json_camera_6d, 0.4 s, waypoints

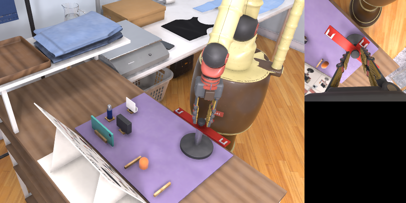R 189 66 1150, -5 77 63, 100 7 -1, 38. Camera 1741, 5 -78 -62
{"arm": {"position": [0.189, 0.066, 1.150], "rotation": [0.056, -0.629, 0.776, 0.997, 0.074, -0.012], "gripper": 0.038}}

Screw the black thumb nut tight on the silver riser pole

{"arm": {"position": [0.190, 0.065, 1.150], "rotation": [-0.794, -0.415, 0.445, 0.606, -0.474, 0.639], "gripper": 0.038}}
